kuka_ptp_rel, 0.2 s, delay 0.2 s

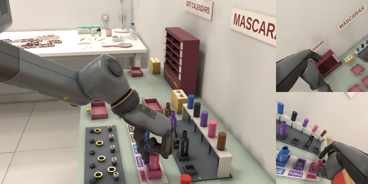R joints 24 86 -59 112 26 -42 84, 547 -394 64, 3 0 -100, 96 -29 2, 17, tips 17 23 124, 26 70 125, 6 43 74, -13 40 66. L joints 67 61 -41 126 63 -98 70, 543 113 392, 0 0 -100, -100 0 0, 96, tips 17 13 122, 29 -106 123, 6 -107 125, -18 -107 121. Torso joints 713. Base. Camera 442 -925 448, 11 91 -39, 99 -12 0

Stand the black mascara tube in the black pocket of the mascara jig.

R: PTP_REL {A1 1.25, A2 2.96, A3 1.16, A4 2.97, A5 3.61, A6 -1.25, A7 -1.30}
R: GRIP(17.2)
L: PTP_REL {A1 -0.05, A2 0.07, A3 0.07, A4 0.08, A5 0.04, A6 0.01, A7 0.01}
